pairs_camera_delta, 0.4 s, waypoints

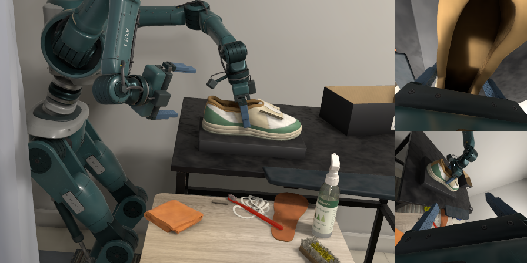R -40 -95 1137, 67 -4 74, 37 -85 -37, 110. L 148 -42 1464, 19 91 36, 3 -37 93, 91. Camera 662, 7 -92 -38

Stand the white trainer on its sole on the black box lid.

R: position x=+1 y=+0 z=+0 rotation rx=+0.1 ry=-0.2 rz=+0.2 | L: position x=+0 y=+5 z=+2 rotation rx=+0.1 ry=-0.1 rz=+0.2 grip=+18
